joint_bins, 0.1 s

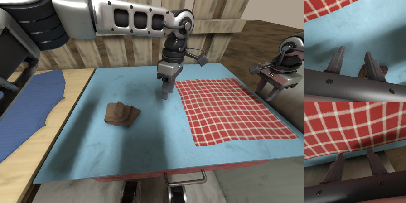R joints 98 62 -100 77 -100 91 -82, 495 -472 196, 2 -24 -97, 99 12 0, 46. L joints 110 2 -105 76 -60 87 -49, 424 -38 242, -14 3 -99, -88 46 14, 41. Torso joints 289. Base. Head 3 46. Camera 121 4 505, 69 4 -72, 5 -100 0

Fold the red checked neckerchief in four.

128 128 128 128 128 128 128 108 131 123 124 123 132 116 148 96 127 128 128 128 128 128
